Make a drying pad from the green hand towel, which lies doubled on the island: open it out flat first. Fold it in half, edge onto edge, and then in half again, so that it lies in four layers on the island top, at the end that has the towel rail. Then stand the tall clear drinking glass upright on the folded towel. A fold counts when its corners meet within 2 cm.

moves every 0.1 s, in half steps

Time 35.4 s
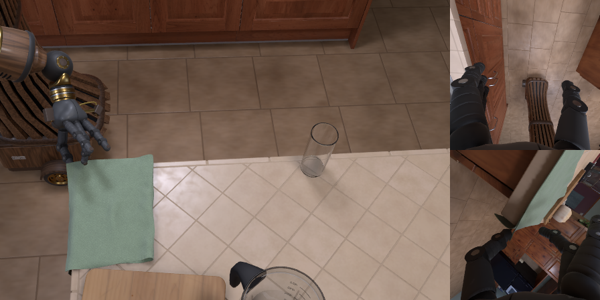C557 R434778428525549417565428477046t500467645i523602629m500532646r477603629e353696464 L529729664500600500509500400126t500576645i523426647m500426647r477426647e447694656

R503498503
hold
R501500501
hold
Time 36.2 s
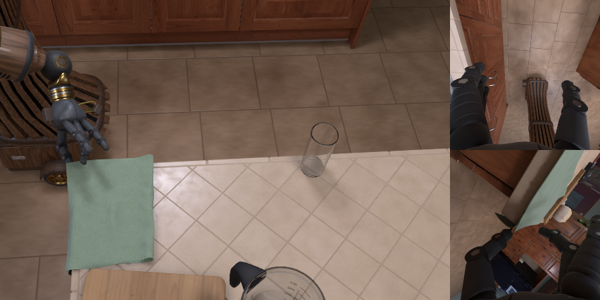C557 R433778428525549417565428477044t500468645i523602629m500530646r477603629e352696465 L528728664500600500509500400126t500576645i523426647m500426647r477426647e447694656

Rm500496500
Rt500504499i500499501m500494499r500500501
Rt500500501i500499500m500500501r500501499
Rt500503500m500496500r500501500
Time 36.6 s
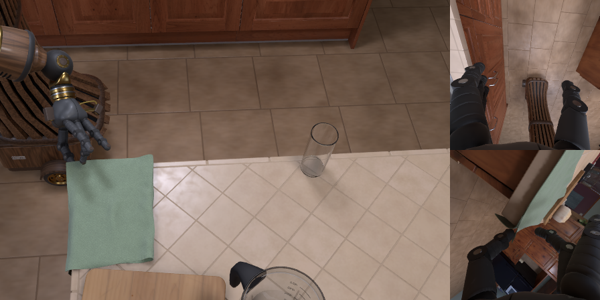C557 R434778428525549417565428477034t500472644i523601631m500525646r477602629e353696465 L528728664500600500510500400126t500576645i523426647m500426647r477426647e446694656

R496500499t500499501m500501501 L500500497
Rt500503499m500495499r500499501
Rt500500501i500504496m500500501r500499501
Rt500503499i500504496m500495499
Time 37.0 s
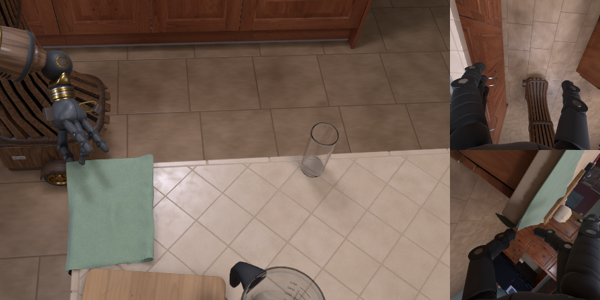C557 R434778428525549417565428477031t500474645i523598633m500523646r477602630e353696465 L529729664500600500509500400126t500576645i523426647m500426647r477426647e447694656

R497498500t500500501i500505496m500500501
R494498500t500505500m500497500 L497496500
R494500500 L500498497
R497504500t500504499i500502498m500494498
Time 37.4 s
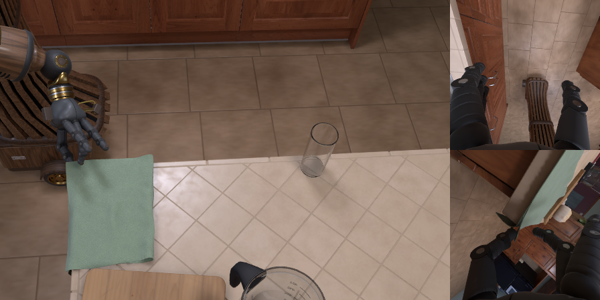C557 R433778428525549417565428477026t500477645i523601631m500520646r477602629e352696464 L528728664500600500509500400126t500576645i523426647m500426647r477426647e446694656

Rt500501500i500502498m500499500
R499502501t500504500m500496500 L501500501
R496502502i500502498m500497501
R494502500t500506500
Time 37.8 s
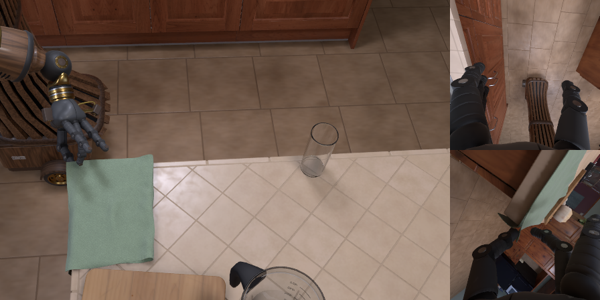C557 R432779428525549417565428477019t500480645i523600631m500517646r477602629e352696465 L529729664500600500509500400126t500576645i523426647m500426647r477426647e447694656

R496502502m500496500
R499504501t500504500m500495500
R499504501t500504500m500495500
R497502500t500504500m500495500
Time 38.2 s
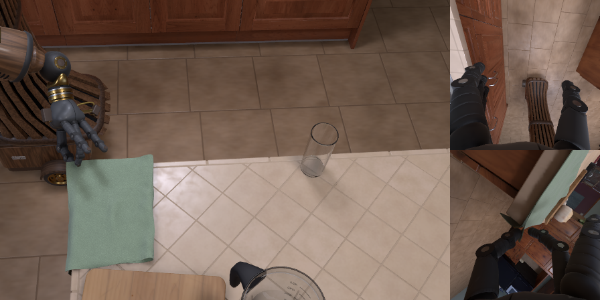C557 R432780429525549417565428477009t500485645i523600632m500512647r477602629e352697466 L529729664500600500510500400126t500576645i523426647m500426647r477426647e447694656

Rt500504500m500495500
R497500500t500504500m500495500
Rt500504500m500495500
R504496498502500504500t500504500m500495500
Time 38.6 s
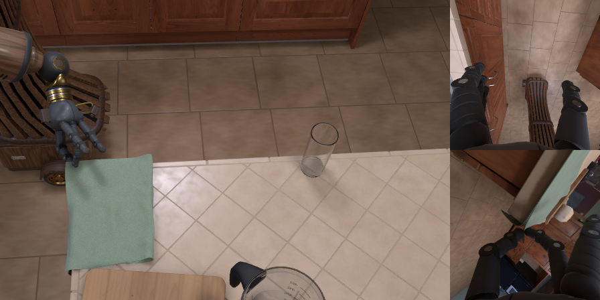C557 R431780428525549417565428477000t500489645i523600632m500507647r477602629e351697466 L528728664500600500509500400126t500576645i523426647m500426647r477426647e446694656

R517488491508502515500t500505500m500494500
R527480482514504526500m500494499
R530476476517504532500m500496498 L501500499
R527476476519504533500t500511495i500501499m500483491r500499501
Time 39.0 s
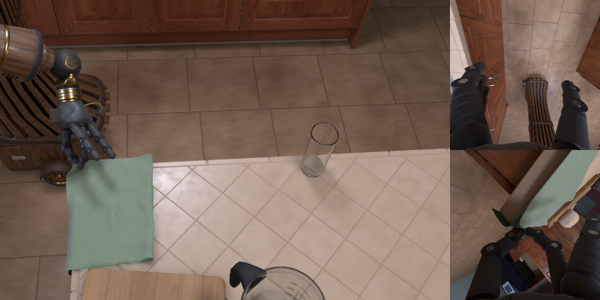C557 R436776425514559421576442470000t500489646i523600632m500506648r477602629e360690458 L529729664500600500510500400126t500576645i523426647m500426647r477426647e446694656

R522476479516504530500t500519490i500498501m500470483r500496504
R518480484514504523500t500525485i500495504m500462474r500493506
R508490491508502512500i500494504r500493506
Rt500524486i500496503m500463475r500493505
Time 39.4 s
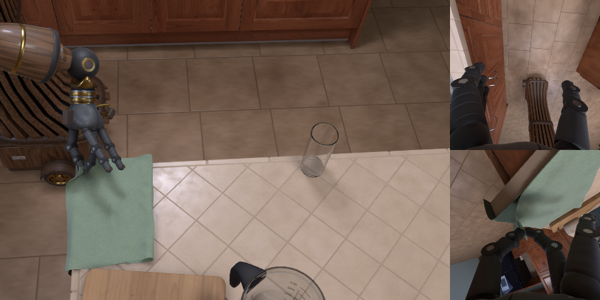C557 R440773422501568427584459464000t500491645i523592638m500506648r477597634e370684452 L529729664500600500509500400126t500576645i523426647m500426647r477426647e446694656

Ri500498502r500493505
hold
Ri500499500r500494504
R497498500r500495503
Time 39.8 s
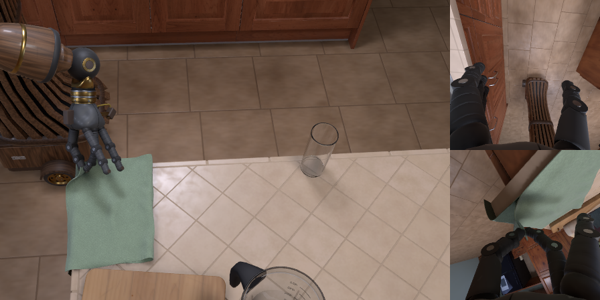C557 R440773422501568427584459464000t500491645i523589640m500506648r477589640e370684452 L528729664500600500510500400126t500576645i523426647m500426647r477426647e446694656

R494498497i500497502
R496500496i500495503m500462474r500497502
Rr500497502
Ri500498501r500498501
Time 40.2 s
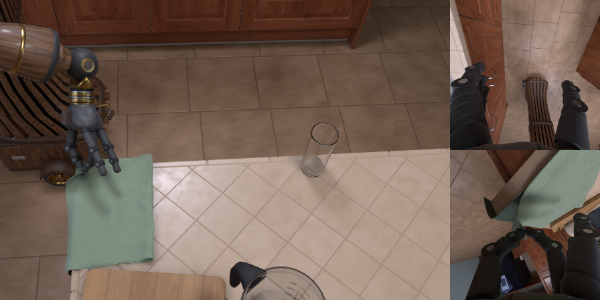C557 R439773421501568427584459464000t500492645i523584642m500506648r477585642e370683451 L529729664500600500509500400126t500576645i523426647m500426647r477426647e447694656

Ri500498501r500500499
Rr500500499
Ri500498501r500498501
Rr500495502
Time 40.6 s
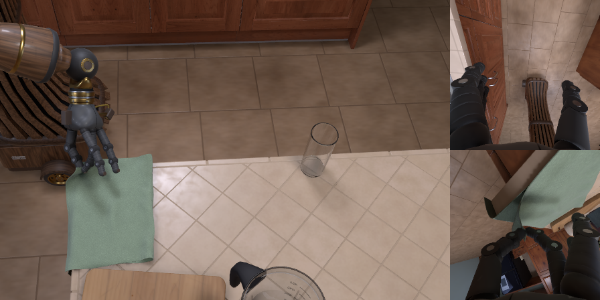C557 R439773421501568427584459464000t500492644i523583643m500507649r477583643e370683451 L529728664500600500509500400126t500576645i523426647m500426647r477426647e447694656

R508498500503500503500
R528490490506498508500t500522488i500499500
R547482481511498515500r500498501
R557480476512496519500i500498501 L497498500
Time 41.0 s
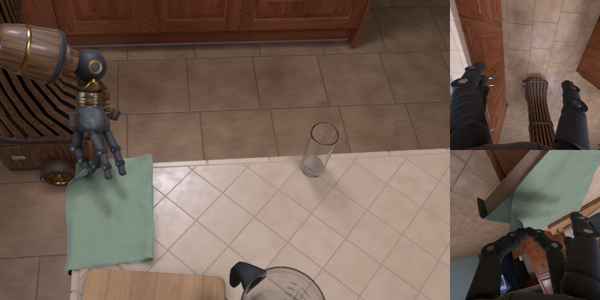C557 R444771419497571430586466462000t500493644i523581644m500506649r477578645e374684451 L529729664500600500509500400126t500576645i523426647m500426647r477426647e446694656

R564480474514496521500i500497501
R571482475514496518500
R572482477512494516500
R570484477513492515500i500499500
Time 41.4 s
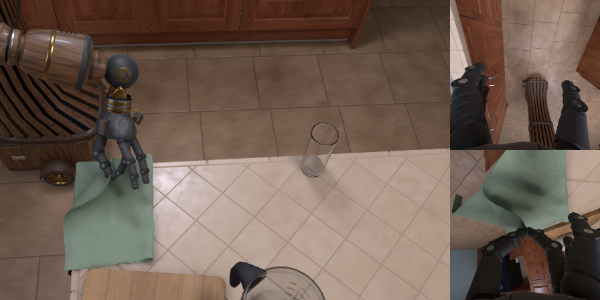C557 R459767414489577437591483463000t500493644i523578645m500506649r477577645e385693456 L529729664500600500510500400126t500576645i523426647m500426647r477426647e446694656

R567488474511492512500
R565492476510492509500
R565494476509492508500
R567494474509490505500
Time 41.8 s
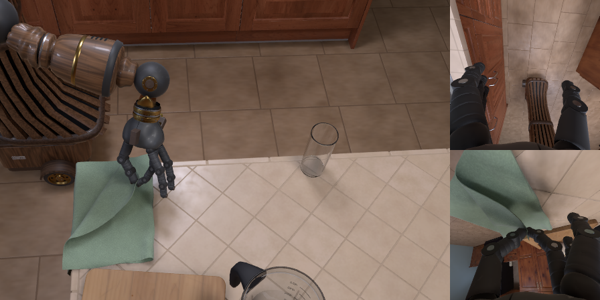C557 R474765408486581443594494467000t500493644i523577645m500506649r477577645e401700463 L528728664500600500510500400126t500576645i523426647m500426647r477426647e446694656

R568498475507490504500
R567498477507490504500 L500500500
R564498477506490503500
R553498480504492501500
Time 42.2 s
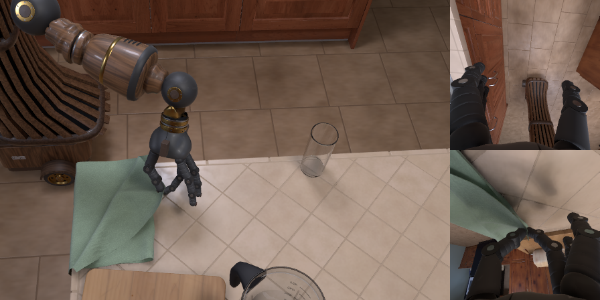C557 R489765404487584447597499474000t500493644i523577645m500506649r477577645e421699471 L529729664500600500510500400126t500576645i523426647m500426647r477426647e446694656

R536498487504494501500
R518498492 L499498499
L500498500
hold
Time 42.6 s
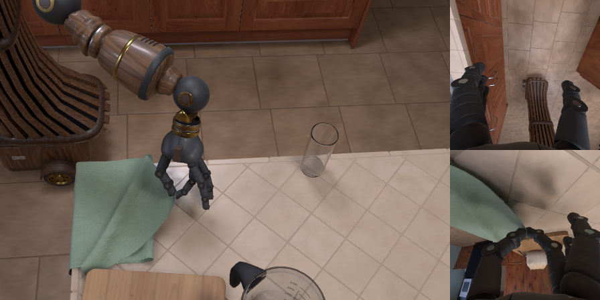C557 R494765402487585449597500476000t500493644i523577645m500506649r477577645e430695474 L529729664500600500509500400126t500576645i523426647m500426647r477426647e446694656

hold
hold
hold
R503498503
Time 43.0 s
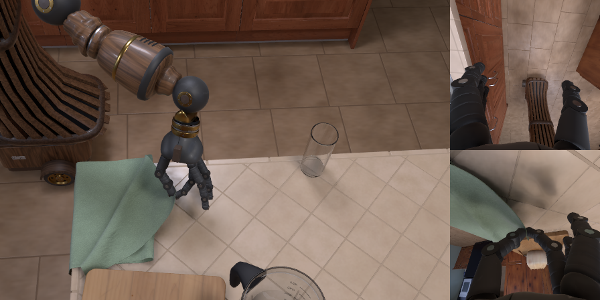C557 R494765402488585449597500476000t500493644i523577645m500506649r477577645e430696474 L529728664500600500509500400126t500576645i523426647m500426647r477426647e447694656

R506498505
R504500504
hold
hold
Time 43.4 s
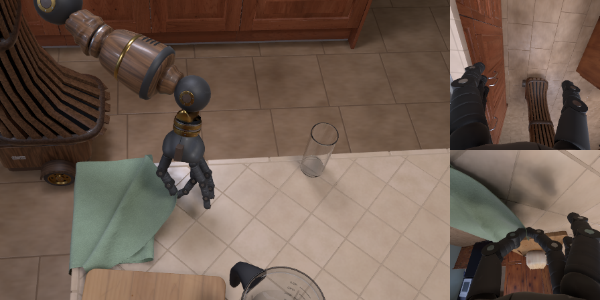C557 R495765402487585449597500476000t500493644i523577645m500506649r477577645e430695475 L529728664500600500509500400126t500576645i523426647m500426647r477426647e446694656

hold
R497496500
R490482499503502500500 L500500500
R482466499506504497500
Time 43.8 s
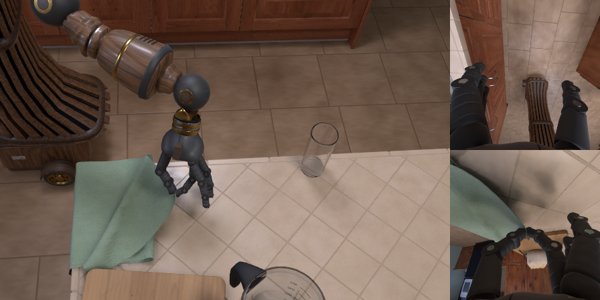C557 R494763402487586450597500475000t500493644i523577645m500506649r477577645e429696473 L529729664500600500509500400126t500576645i523426647m500426647r477426647e447694656

R475458501508506497500
R470456503508506497500
R472460504507506498500 L499498501
R474464508507506498500
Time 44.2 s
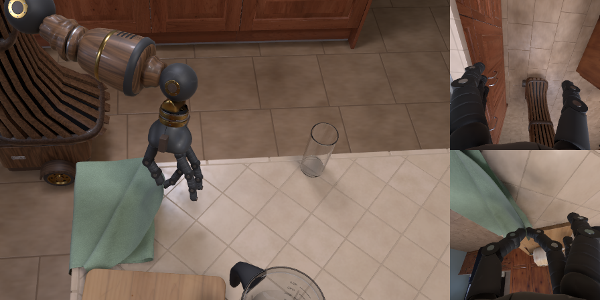C557 R487754403487588455596499471000t500493644i523577645m500506649r477577645e418694466 L528728664500600500510500400126t500576645i523426647m500426647r477426647e447694656

R474468508507506498500 L501502501
R472472507506506500500
R480484504
R492494500
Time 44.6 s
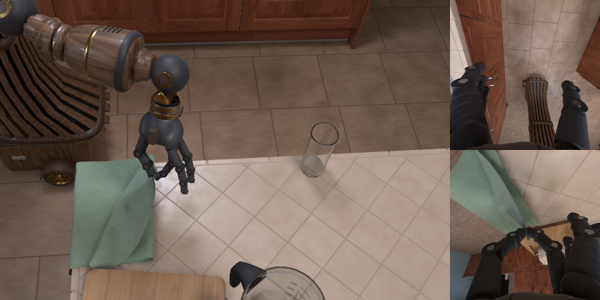C557 R483749404486590458595500468000t500493644i523577645m500506649r477577645e411691460 L529728664500600500510500400126t500576645i523426647m500426647r477426647e447694656

hold
R499498499 L501500499
hold
L499498499
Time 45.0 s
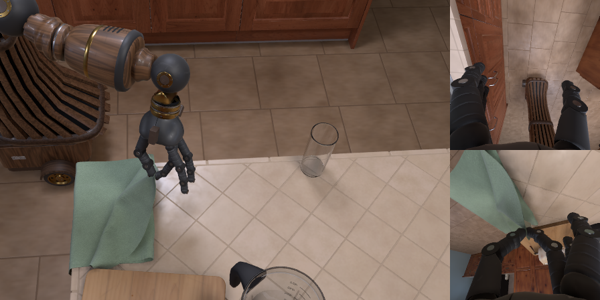C557 R483749404486590458595500468000t500493644i523577645m500506649r477577645e411691460 L528729664500600500510500400126t500576645i523426647m500426647r477426647e446694656

L499498499
hold
hold
R499500501 L500500500
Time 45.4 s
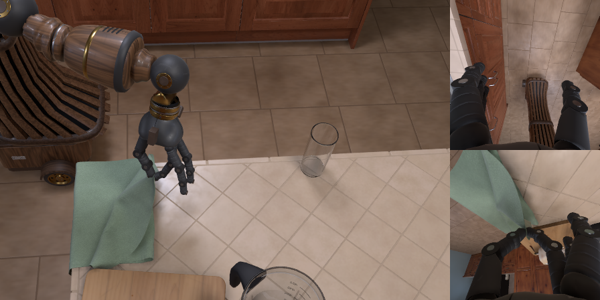C557 R483749404486590458595500468000t500493644i523577645m500506649r477577645e411691460 L529729664500600500509500400126t500576645i523426647m500426647r477426647e446694656

hold
hold
R501498501 L499498501
R506500503503498500500
R522508506506488500500
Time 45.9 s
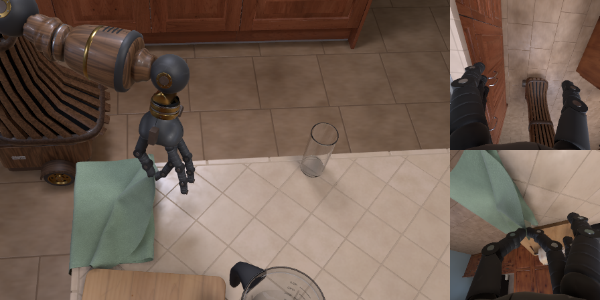C557 R484749404486590459595500469000t500493644i523577645m500506649r477577645e412691460 L529728664500600500510500400126t500576645i523426647m500426647r477426647e447694656

R542514511508480500500
R547516513508474500500
R553518516510470498500
R556520521510470498500
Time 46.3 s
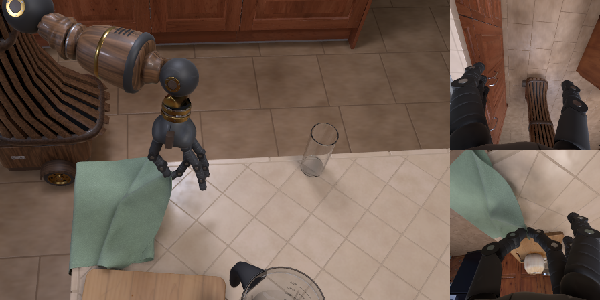C557 R493753407494593464599501487000t500493644i523577645m500506649r477577645e419693465 L528728664500600500509500400126t500576645i523426647m500426647r477426647e446694656

R556518524510468498500
R549516526507470498500
R539514522506474497500
R520508513503484497500
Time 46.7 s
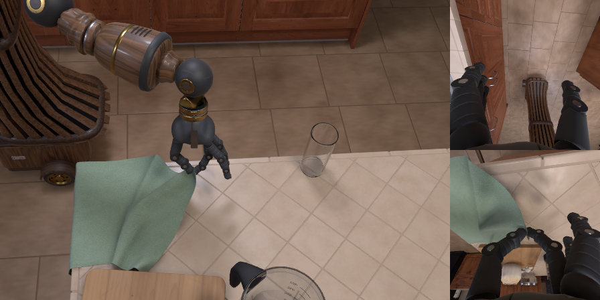C557 R505757413502595469600500509000t500493644i523577645m500506649r477577645e427693470 L529729664500600500510500400126t500576645i523426647m500426647r477426647e447694656

R504502504501494499500
R494498497 L497498497
hold
hold
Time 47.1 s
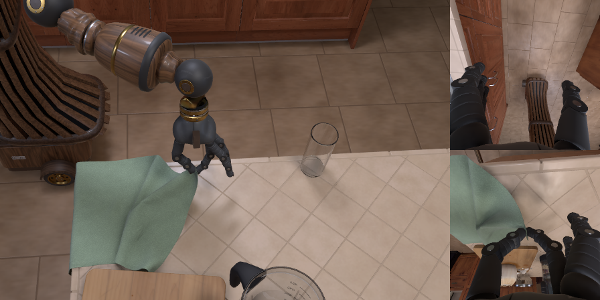C557 R505757413504595469599500512000t500493644i523577645m500506649r477577645e427693470 L528728664500600500509500400126t500576645i523426647m500426647r477426647e446694656

R501500501
hold
R510502507500494500500
R531506517500484500500
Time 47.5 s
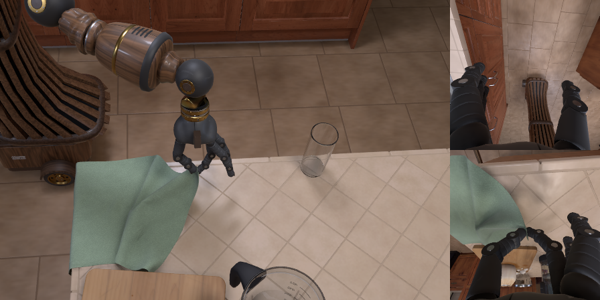C557 R506758413504595470599500513000t500493644i523577645m500506649r477577645e428693470 L529729664500600500509500400126t500576645i523426647m500426647r477426647e447694656

R545512528500476500500
R551514533500470500500
R547514537500468500500
R542516540503468500500
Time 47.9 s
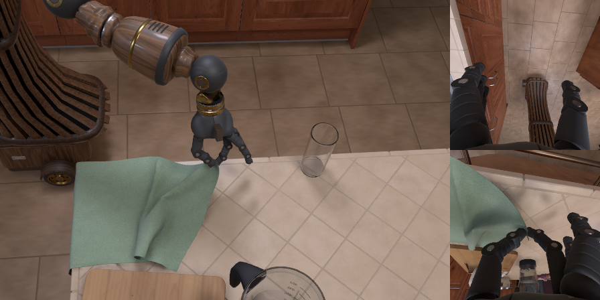C557 R517761421510595471594500534000t500493644i523577645m500507649r477577645e436693477 L528729664500600500510500400126t500576645i523426647m500426647r477426647e446694656

R536520544503468500500 L500498500
R531520549501468501500
R527518551501470501500
R522516547503474500500
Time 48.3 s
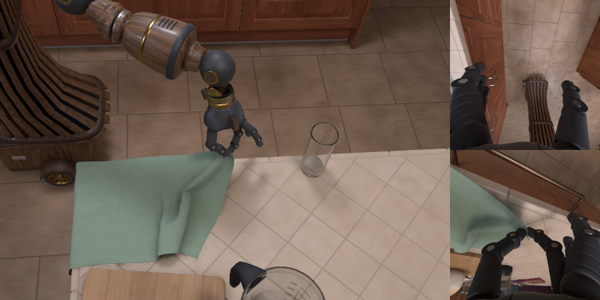C557 R524765431516596476583500555000t500493644i523577645m500507649r477577645e439695482 L529728664500600500509500400126t500576645i523426647m500426647r477426647e447694656

R513512533503482500500
R504504514 L496498499
R502498504 L497498500
R503500503500498500500
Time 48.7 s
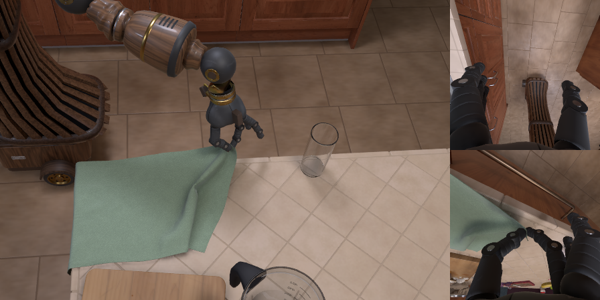C557 R526767435518596478579499562000t500493644i523577645m500506649r477577645e439696483 L528728663500600500509500400126t500576645i523426647m500426647r477426647e446694656

R504500504 L502500504
hold
hold
hold
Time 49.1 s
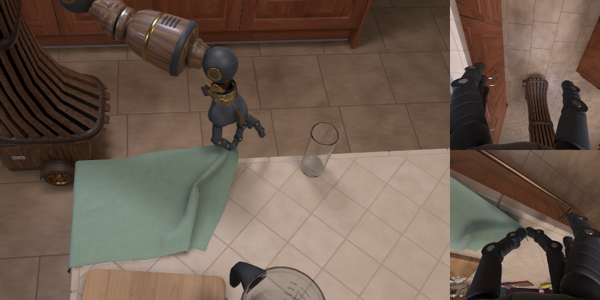C557 R527767436517596478578500562000t500493644i523577645m500506649r477577645e439696484 L529729664500600500510500400126t500576645i523426647m500426647r477426647e446694656

R497512500499496499500
R497528503497490497500
R500534506496488496500
R502532507496488496500
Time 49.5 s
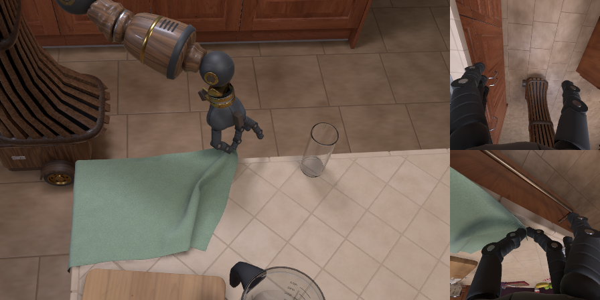C557 R527772437520595478574500567000t500493644i523577645m500506649r477577645e438697484 L528728664500600500509500400126t500576645i523426647m500426647r477426647e446694656

R502530507496488496500
R500526506496488496500i500501500m500463474
R499516501t500512493i500507497m500474483r500507497
R499506501499498499500t500495499i500514492m500497494r500516491
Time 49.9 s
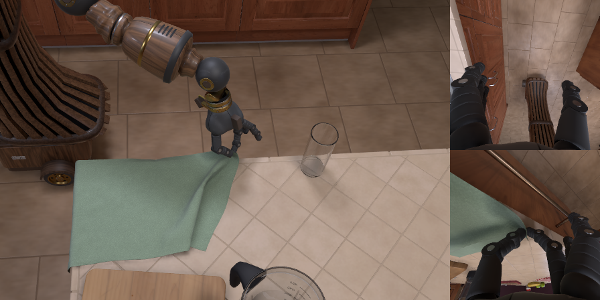C557 R527777438524594477569500572000t500493644i523580644m500507649r477579645e438699486 L528729664500600500509500400126t500576645i523426647m500426647r477426647e446694656

Rt500483501i500518489m500514498r500516491
Rt500481502i500514491m500517499r500513491
Rt500484502i500510493m500516501r500512491
Rt500493500i500508494m500508500
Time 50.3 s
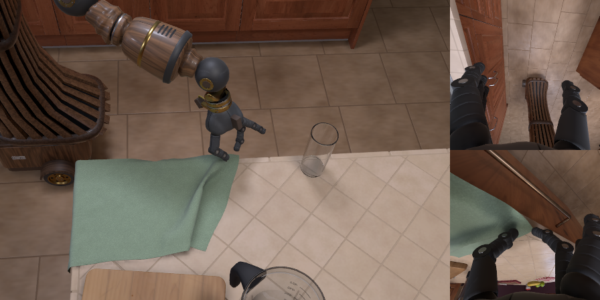C557 R527778438525594476569500572026t500478645i523597633m500521647r477597634e437700486 L529729664500600500509500400126t500576645i523426647m500426647r477426647e446694656

Rm500502500
hold
hold
hold
